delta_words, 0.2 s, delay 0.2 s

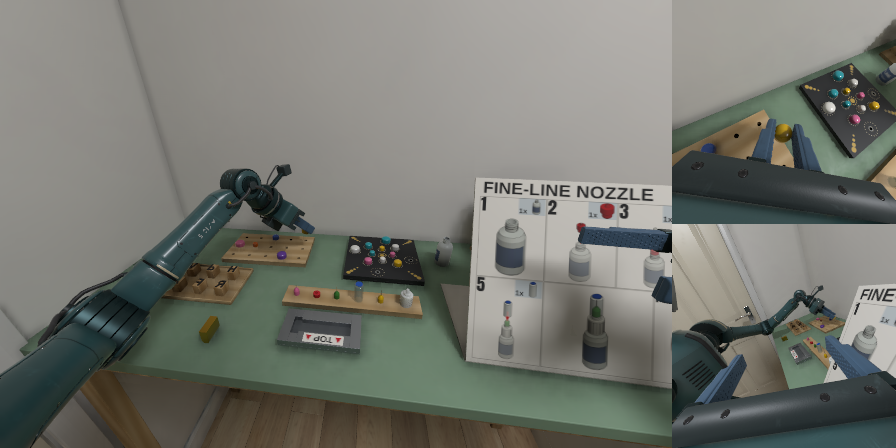R 296 150 214, -95 7 31, 32 12 94, 110. L -78 309 583, 53 70 48, 67 0 -74, 23. Base. Camera 1212, 0 46 89, 100 0 0

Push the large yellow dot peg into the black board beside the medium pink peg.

R right 0 L right 70 up 54 near 14 cw 14 close 23 B500500500
